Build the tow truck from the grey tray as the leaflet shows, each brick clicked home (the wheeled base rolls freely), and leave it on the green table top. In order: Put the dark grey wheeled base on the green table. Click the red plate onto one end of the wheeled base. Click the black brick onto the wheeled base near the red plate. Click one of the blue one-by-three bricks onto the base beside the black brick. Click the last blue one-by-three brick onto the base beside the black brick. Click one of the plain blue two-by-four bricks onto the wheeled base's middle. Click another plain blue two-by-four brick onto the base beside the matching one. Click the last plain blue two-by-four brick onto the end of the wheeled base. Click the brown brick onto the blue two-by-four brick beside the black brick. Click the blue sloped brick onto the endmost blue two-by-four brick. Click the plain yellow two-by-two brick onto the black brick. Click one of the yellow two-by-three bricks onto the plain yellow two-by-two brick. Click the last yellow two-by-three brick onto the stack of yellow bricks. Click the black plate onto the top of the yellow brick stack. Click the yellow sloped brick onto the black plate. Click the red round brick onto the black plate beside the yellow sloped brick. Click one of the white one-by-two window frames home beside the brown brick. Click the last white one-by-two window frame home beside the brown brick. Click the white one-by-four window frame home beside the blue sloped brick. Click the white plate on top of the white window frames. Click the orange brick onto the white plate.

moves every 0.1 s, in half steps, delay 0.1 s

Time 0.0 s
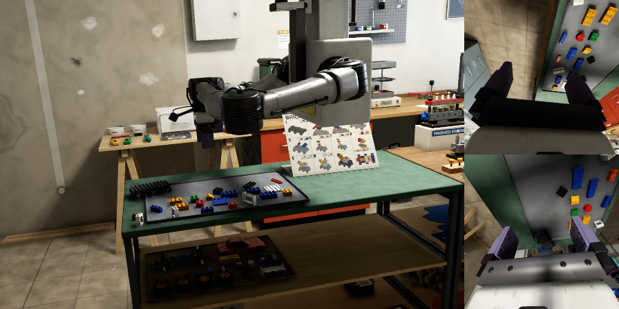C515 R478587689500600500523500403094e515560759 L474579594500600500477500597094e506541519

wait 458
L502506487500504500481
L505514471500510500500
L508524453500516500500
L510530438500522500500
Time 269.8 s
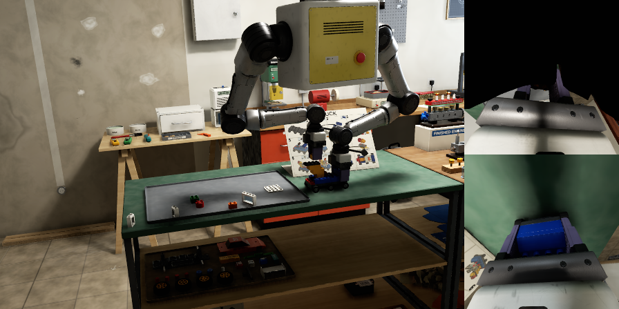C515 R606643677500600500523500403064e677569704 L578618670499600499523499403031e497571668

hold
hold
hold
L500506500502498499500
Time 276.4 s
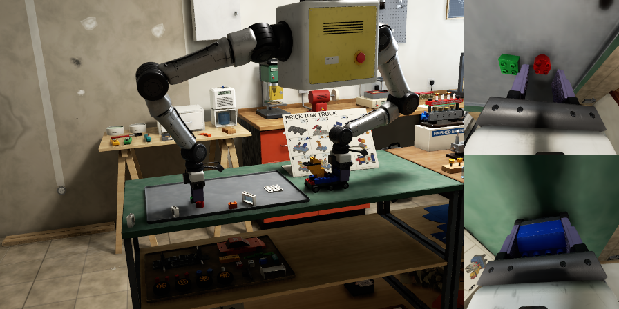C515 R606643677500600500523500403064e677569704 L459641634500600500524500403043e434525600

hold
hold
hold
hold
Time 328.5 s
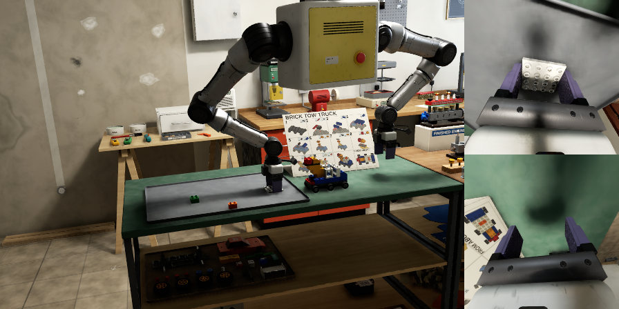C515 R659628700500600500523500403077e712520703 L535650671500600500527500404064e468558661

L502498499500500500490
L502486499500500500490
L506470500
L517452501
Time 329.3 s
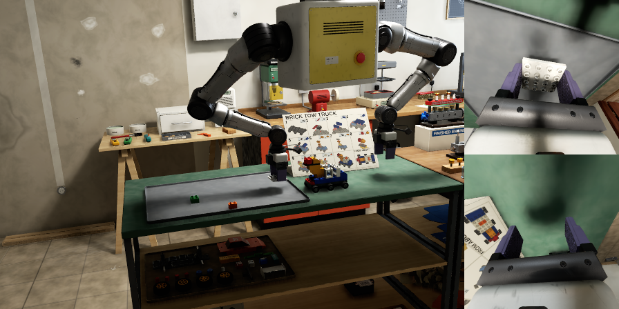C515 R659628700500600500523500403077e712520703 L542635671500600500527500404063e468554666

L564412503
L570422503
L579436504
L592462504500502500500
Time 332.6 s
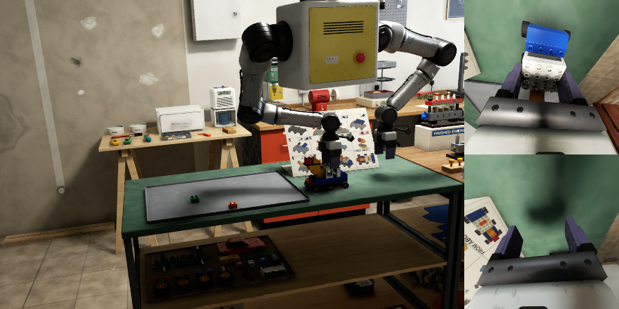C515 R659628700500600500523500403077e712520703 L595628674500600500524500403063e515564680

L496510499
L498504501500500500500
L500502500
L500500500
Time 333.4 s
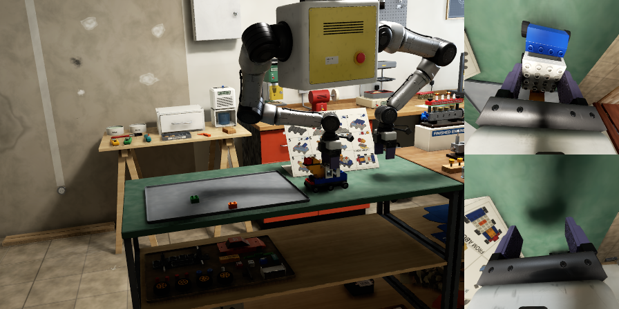C515 R659628700500600500523500403077e712520703 L594628674500600500524500403063e515565680

L500500500500500500510
L500500500500500500505
hold
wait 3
L500492500e501492508
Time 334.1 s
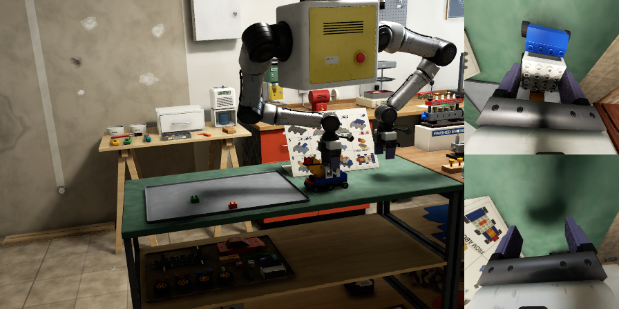C515 R659628700500600500523500403077e712520703 L594628674500600500524500403068e515565680

L500478500
L492462496500498500500
L477448488500490500500
L456444481500482500500
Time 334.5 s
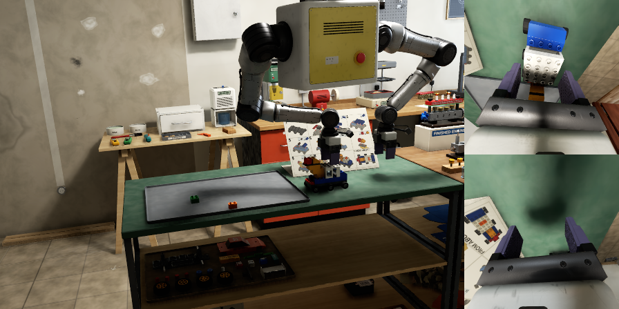C515 R659628700500600500523500403077e712520703 L594622673500600500525500403068e514563682

L434448471500474500500
L421464464500466500500
L414484460498462501500
L413498459498462501475e412506455
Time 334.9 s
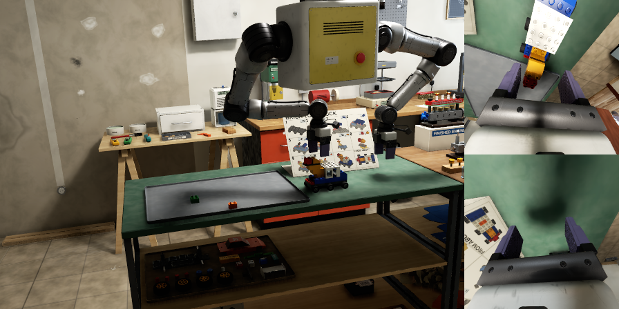C515 R659628700500600500523500403077e712520703 L579613667500600501545500411068e501562679

L411504459500464500500e412504448
L411510459500464500500e411504438
L413522459498464501500e412504427
L413528459498464501500e414498421
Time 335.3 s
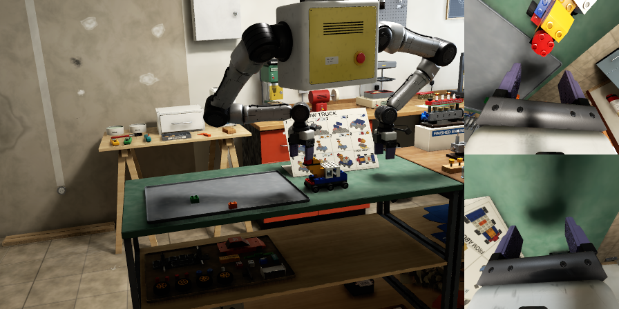C515 R659628700500600500523500403077e712520703 L561614658501600500567500426063e482563668

L413532459500462500500e416492416
L413532459501462502500
L414532460501464502500
L414534460500464500500
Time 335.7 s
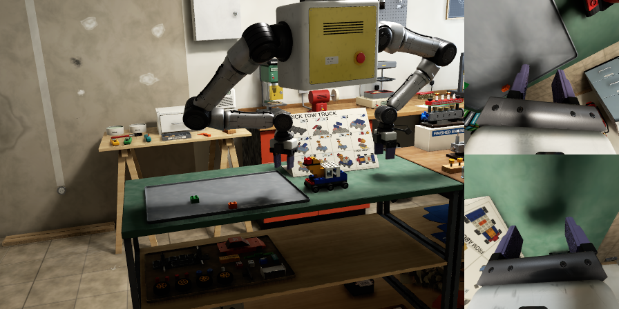C515 R659628700500600500523500403077e712520703 L542621650500600500585500447043e464562650

L411534459500464500500
L411532459500464500500e441460408
L414532460500462500500e447456414
L414532462500462500500e456454415
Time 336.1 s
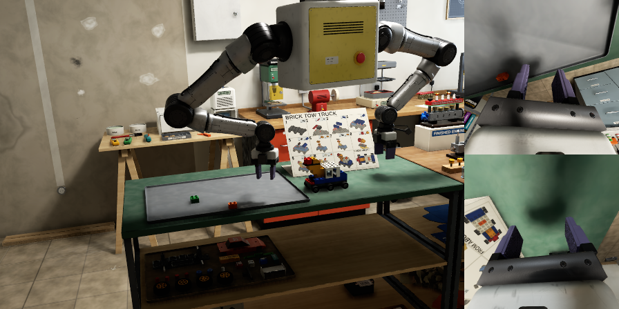C515 R659628700500600500523500403077e712520703 L524628641500600500596500472043e449555629

L414532460500464500500e463452417
L414532460500464500500e469452422
L416532460500464500500e476454430
L423528464500468500500
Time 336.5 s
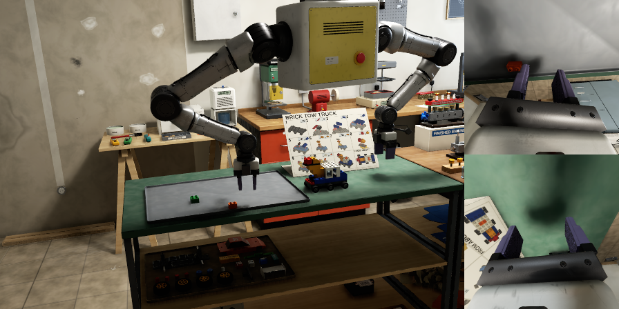C515 R659628700500600500523500403077e712520703 L505635633500600500600500499043e441545612

L438526471500474500500
L456524481500482500500
L475520489500490500500
L490512495500496500500
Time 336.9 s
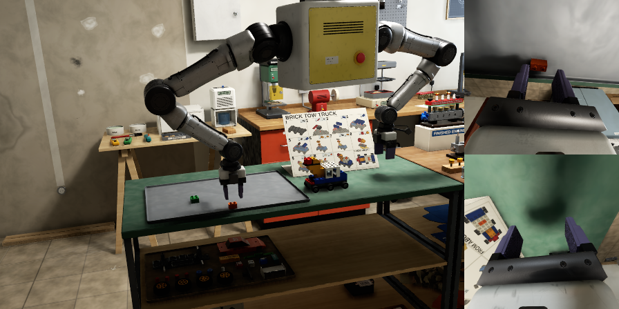C515 R659628700500600500523500403077e712520703 L493640627500600500599500516043e439539602

hold
hold
hold
L499516503501498502500
L499528503501496502500
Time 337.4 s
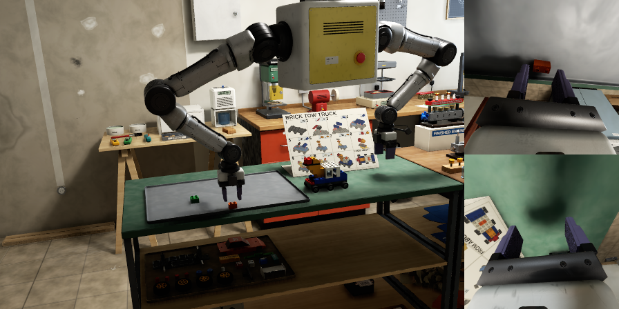C515 R659628700500600500523500403077e712520703 L493641626500600500599500517043e439539602

L501528502500496500500
L500520500
L498516501
L498514501
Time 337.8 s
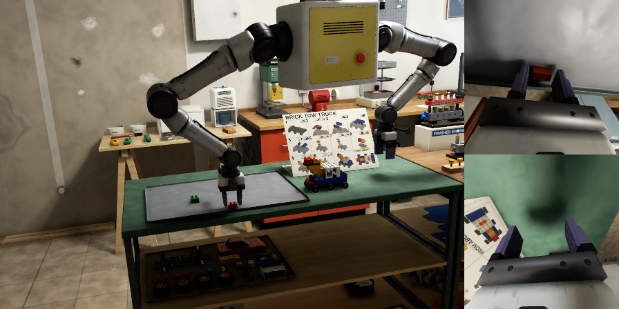C515 R659628700500600500523500403077e712520703 L493646627500600500598500519043e440542603

L500508500
hold
hold
L500500500500500500460
L500500500500500500460
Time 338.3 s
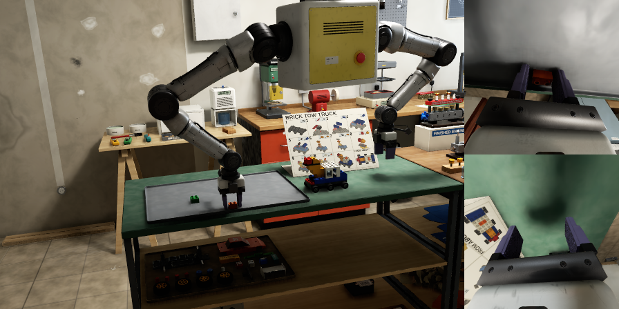C515 R659628700500600500523500403077e712520703 L492648627500600500598500519043e441543603

L500500500500500500460
hold
L500500500500500500465
hold
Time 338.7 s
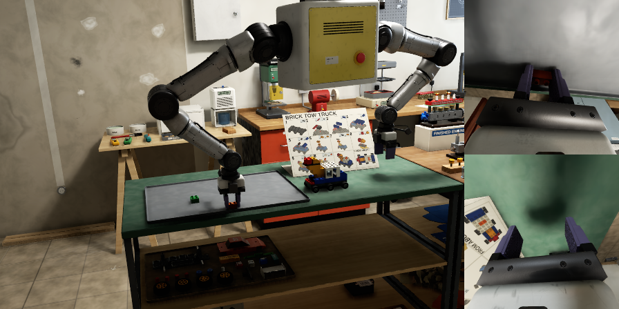C515 R659628700500600500523500403077e712520703 L492648627500600500598500519031e441543603

L502492499
L505480503500502500500
L518468509500508500500
L537462518500518500500e499502523
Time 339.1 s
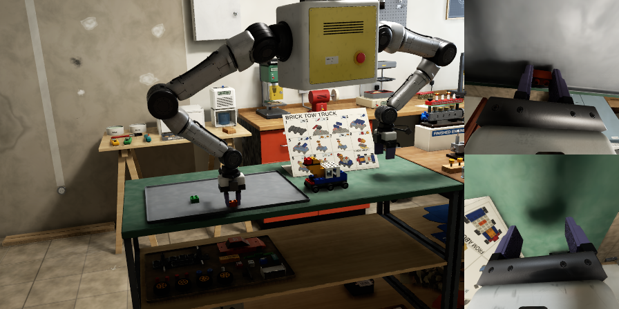C515 R659628700500600500523500403077e712520703 L493646627500600500598500518031e440542603

L561462527500526500500e505516541
L577462536500532500500e513530555
L586462540500534500500e520538563
L586462540500536500500e527542571
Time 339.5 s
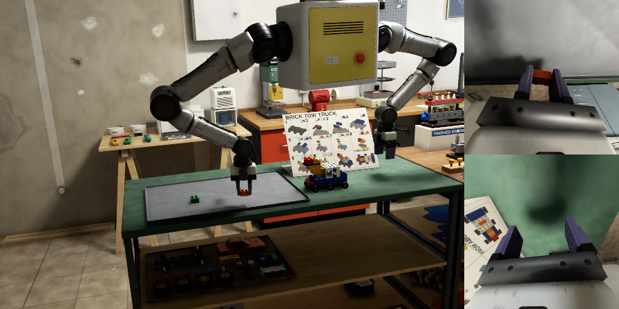C515 R659628700500600500523500403077e712520703 L507637633500600500600500498031e441545610

L586462538500536500500e533542578
L586462540500536500500
L586462540500536500500
L586462540500538500500
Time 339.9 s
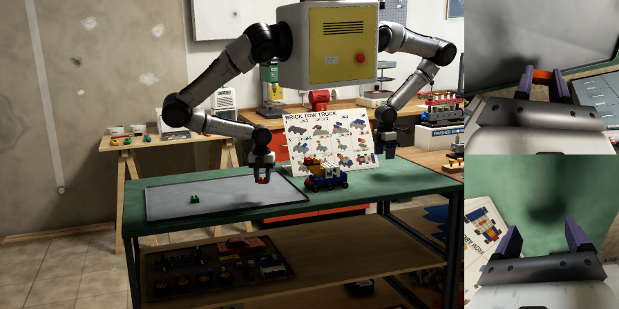C515 R659628700500600500523500403077e712520703 L525629642500600500596500472031e448554626

L586462540500536500500e561532598
L586462540500536500500e568526600
L586462540498536501500e573520596
L586462540498536501500e580514592
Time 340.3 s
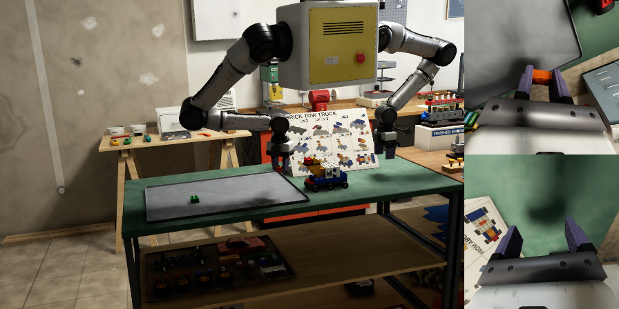C515 R659628700500600500523500403077e712520703 L543621650500600501585500447031e461561646

L586464540500536500500e583508589
L586464540499536498500e586502584
L586468540499536498500e586496578
L586478540500536500500
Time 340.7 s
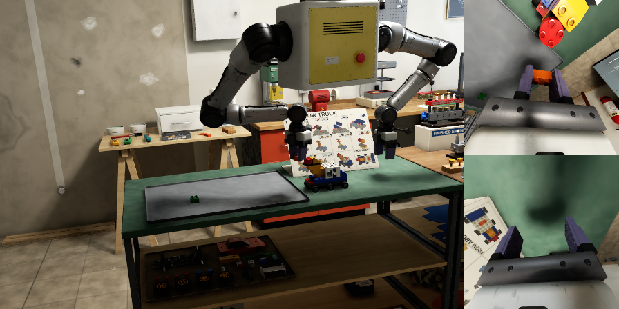C515 R659628700500600500523500403077e712520703 L562613659500600500568500426031e478563665

L586490540502536499500
L586498540502536499500
L584510538500536500500
L584528538500536500500
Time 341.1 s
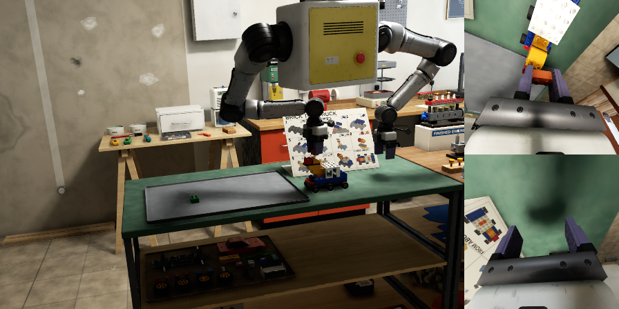C515 R659628700500600500523500403077e712520703 L580611667500600500546500411031e497562678

L574540533499530498500
L559540525499524498500
L537534516500516500500
L517526507500508500500
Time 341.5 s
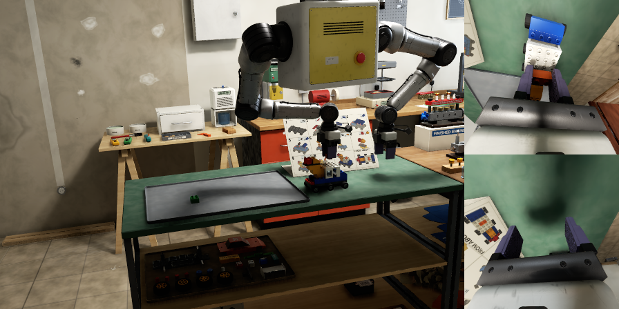C515 R659628700500600500523500403077e712520703 L594619674500600500526500403031e513561683

L505516503
L501508502
Le502494506
hold
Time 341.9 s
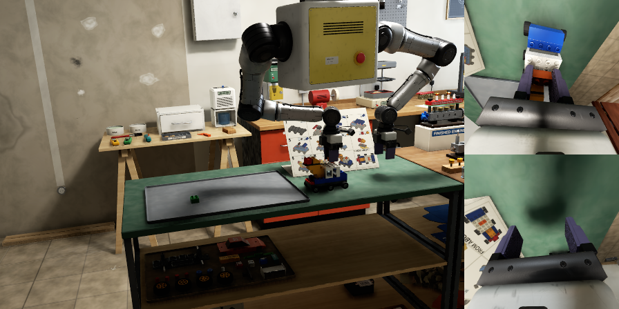C515 R659628700500600500523500403077e712520703 L596622674500600500524500403031e516562683

hold
L499500498500502500500
hold
hold
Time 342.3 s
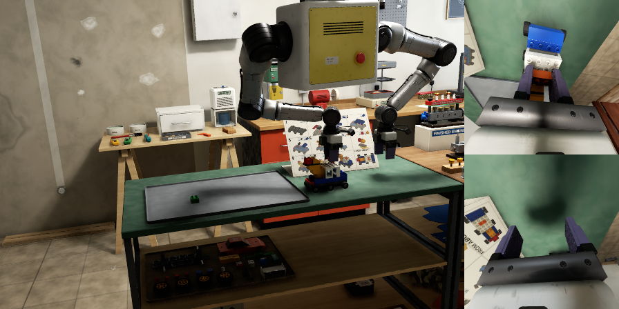C515 R659628700500600500523500403077e712520703 L596622674500600500524500403031e516561683

L500504500
L502508499
L502510499
L502508499
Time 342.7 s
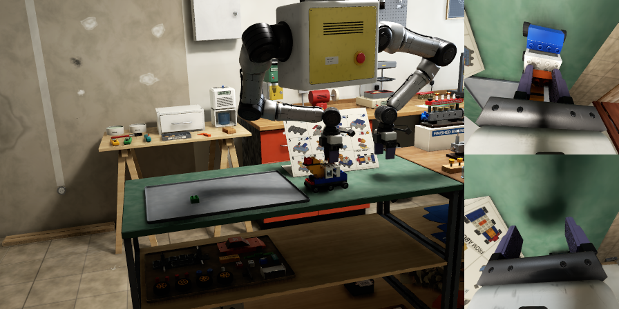C515 R659628700500600500523500403077e712520703 L596623674500600500523500403031e516562683

L500506500
L500504500
L498504501
L498506501
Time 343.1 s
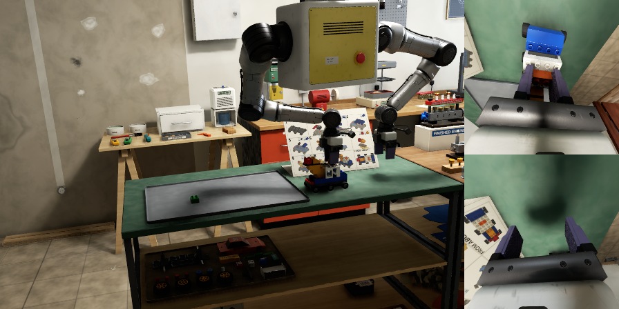C515 R659628700500600500523500403077e712520703 L596624674500600500523500403031e516562683

L498508501
L498512501
L496514499
L496516499
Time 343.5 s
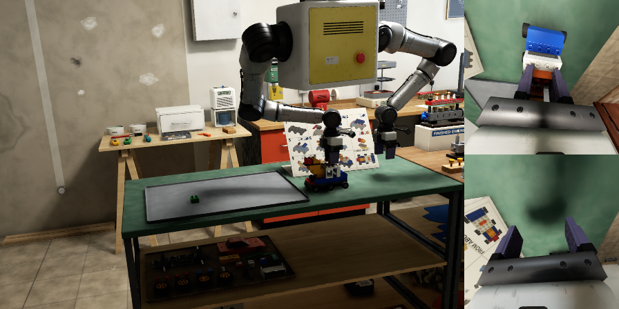C515 R659628700500600500523500403077e712520703 L596624674500600500523500403031e516562683

hold
hold
L496514499
L496512499
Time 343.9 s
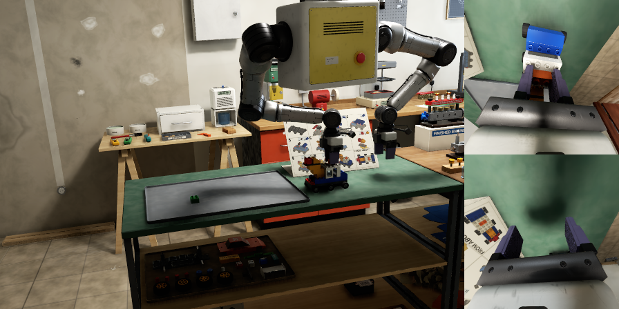C515 R659628700500600500523500403077e712520703 L596624674500600500523500403031e516562682

L496510499
L498508501
hold
hold
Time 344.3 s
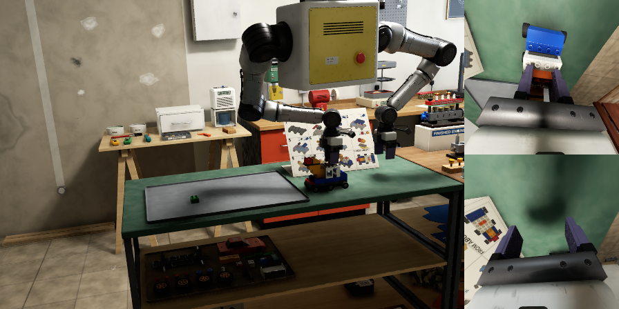C515 R659628700500600500523500403077e712520703 L596624674500600500523500403031e516562683

hold
hold
L500502500
L500498500
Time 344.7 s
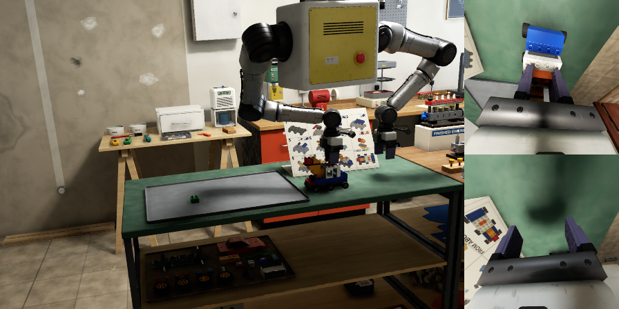C515 R659628700500600500523500403077e712520703 L596624674500600500523500403031e516562683

L503496501501498497500
L501498502
L501502502
L500506500
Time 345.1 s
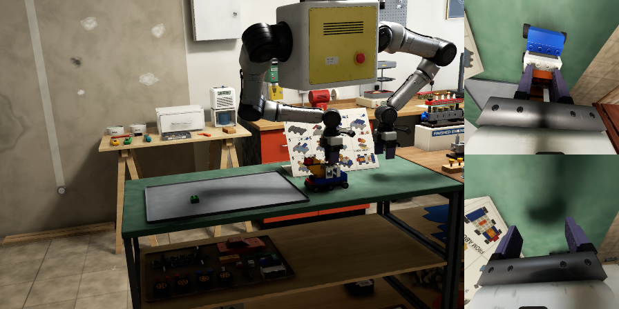C515 R659628700500600500523500403077e712520703 L596624675501600500524500403031e516562682

L500506500
L497506499
L497510499
L497514499
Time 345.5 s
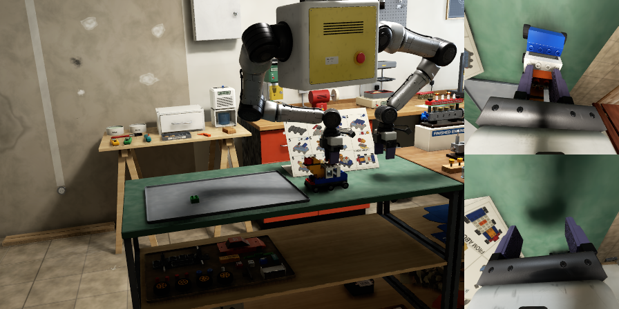C515 R659628700500600500523500403077e712520703 L596624675501600500524500403031e516563682

L497516499
L496518499
hold
hold
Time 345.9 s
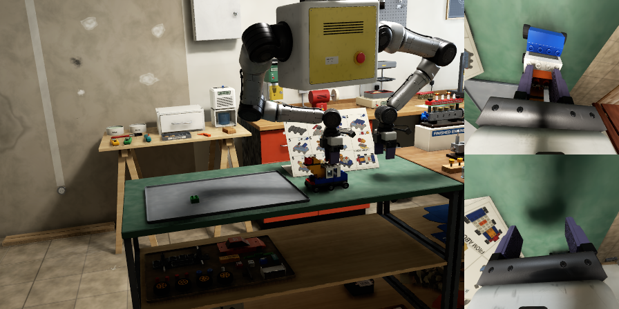C515 R659628700500600500523500403077e712520703 L597624675501600500524500403031e516563682

L496516499
L496512499
L497510499
hold
hold
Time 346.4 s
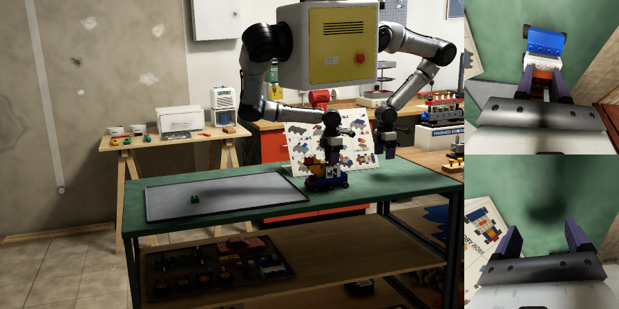C515 R659628700500600500523500403077e712520703 L596624675501600500524500403031e516563682

hold
hold
L498502501
L500498500
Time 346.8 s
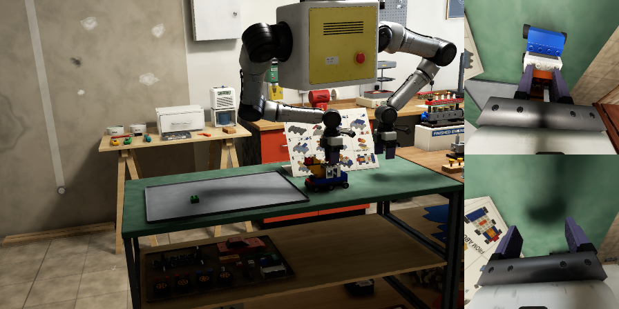C515 R659628700500600500523500403077e712520703 L597624675501600500524500403031e516563682

L500496500
hold
L498502501
L497506499
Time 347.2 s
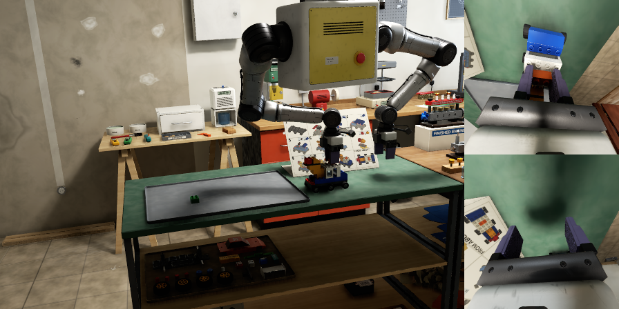C515 R659628700500600500523500403077e712520703 L596624675501600501524500403031e516563682

L499508498
L500506500
L500508500
L497510499
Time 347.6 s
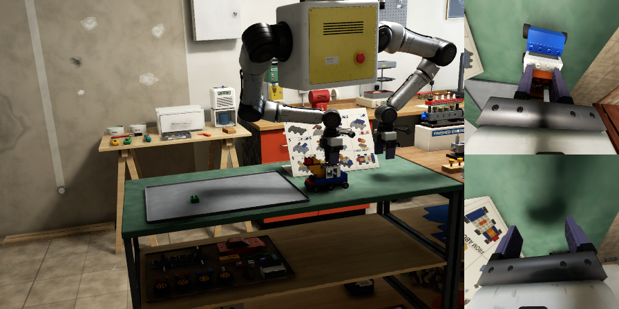C515 R659628700500600500523500403077e712520703 L596625675501600501524500403031e516563682

L497512499
L497510499
hold
hold
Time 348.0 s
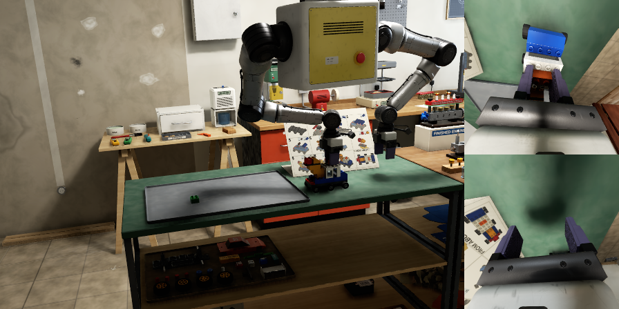C515 R659628700500600500523500403077e712520703 L596625675501600500524500403031e516563682

L498508501
L500504500
L500502500
hold
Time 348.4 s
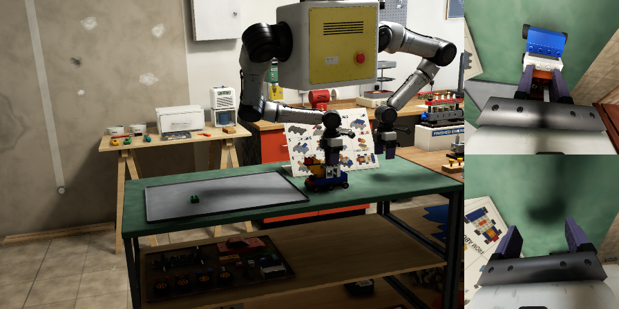C515 R659628700500600500523500403077e712520703 L596625675501600500524500403031e516563682

L500500500
hold
hold
L500500500500500500510
L500500500500500500506
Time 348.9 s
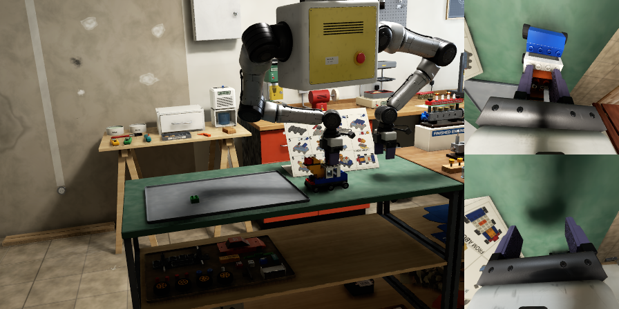C515 R659628700500600500523500403077e712520703 L596625675501600500524500403031e516563682

hold
hold
L500492500
L500478500
